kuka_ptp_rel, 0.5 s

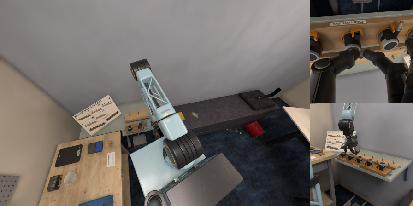R joints 1 72 -4 138 -10 -58 -66, 483 -16 989, 46 6 -88, 26 94 21, 5, tips 0 -15 175, 30 95 176, 0 13 177, -30 95 176. Torso joints 904. Base. Camera 6 168 2048, 54 -28 -79, -47 -89 0

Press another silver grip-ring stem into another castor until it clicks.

PTP_REL {A1 -2.84, A2 15.42, A3 2.48, A4 0.42, A5 8.47, A6 -30.10, A7 -3.60}
GRIP(0.0)
